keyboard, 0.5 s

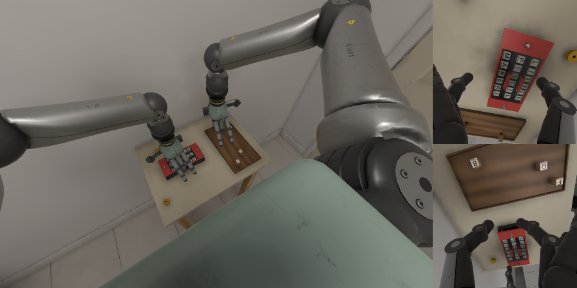R 4 548 462, 0 100 0, 38 0 -92, 36, tips 0 -28 145, 23 102 129, 0 26 147, -23 99 133. L -173 609 327, 1 100 -1, -66 1 75, 105, tips 0 63 146, 23 -102 129, 0 -60 147, -23 -103 129. Base. Head -31 56. Camera 1501, 0 83 56, 100 0 0

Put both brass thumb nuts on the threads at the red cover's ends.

R> a143 f14 s21 k1 e15 L> a13 r1 s63 q16 l1 x32 thumb 0 -10 0 middle 0 17 0
